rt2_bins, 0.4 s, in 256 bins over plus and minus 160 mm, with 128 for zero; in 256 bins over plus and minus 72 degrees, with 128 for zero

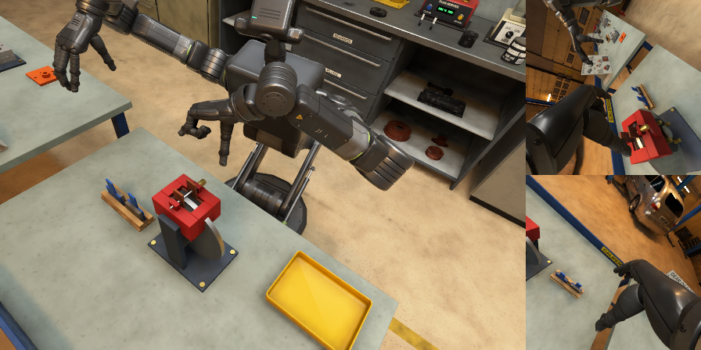R 475 -300 393, 0 0 -100, 100 0 0, 96, tips 15 -12 123, 21 106 124, 4 106 125, -13 107 122, -28 104 102. L 501 44 368, 35 -16 -92, 9 99 -13, 72, tips 15 12 123, 15 -105 124, 6 -44 74, -10 -40 66, -21 -39 60. Base. Camera 882 351 828, -62 -25 -74, -48 87 10

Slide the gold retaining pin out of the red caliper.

0 128 128 128 128 128 128 0 128 128 128 128 128 128 128 128 128 128 128 128 128 128 128 122 135 124 132 129 123 65 128 128 128 128 128 128 128 128 128 128 128 128 128 128 128 128 128 128
